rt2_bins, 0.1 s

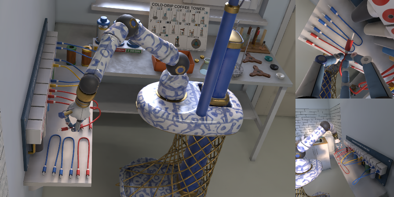R 526 288 159, 21 -12 -97, 13 -98 15, 2, tips 0 -11 144, 7 5 143, -6 6 143. Base. Camera 508 1518 1253, -17 -79 -59, -98 11 14

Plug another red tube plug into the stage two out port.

0 132 127 133 136 126 111 253 128 128 128 128 128 128 128 128 128 128 128 128
